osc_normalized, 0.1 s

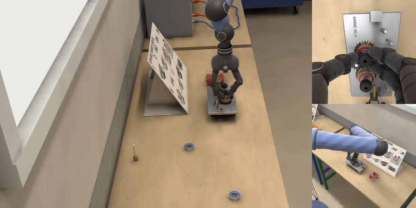R 566 -290 107, -1 1 -100, 98 -20 -1, 17, tips 0 -21 176, 15 17 178, -15 20 178. Base. Camera 829 1416 1124, 2 -85 -52, -100 3 -8

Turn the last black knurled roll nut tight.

[-0.003, -0.004, 0.001, 0.001, 0.000, 0.279, 0.66, 0.000, -0.017, 0.000, 0.000, 0.029, -0.001, 0.000, 0.011, 0.000, 0.000, 0.000, 0.000]
